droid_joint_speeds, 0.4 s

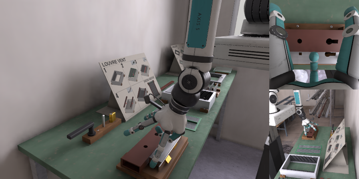R joints -78 51 127 -108 21 -41, 228 364 57, 37 7 -93, -63 -72 -30, 137, tips 0 -113 134, 103 -33 137, 57 77 144, 12 -17 93, -91 -30 144. Torso joints 883. Base. Camera -66 808 423, 63 -70 -32, -74 -67 1

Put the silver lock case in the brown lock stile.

[-0.18, -0.02, 0.06, 0.09, 0.30, 0.11, 0.14, 0.000, 0.004, 0.001, 0.000, 0.000, 0.000, 0.000, 0.000, 0.000, 0.000, 0.000, 0.000, 0.000, 0.000, 0.000, 0.000, 0.000, 0.000, 0.000]
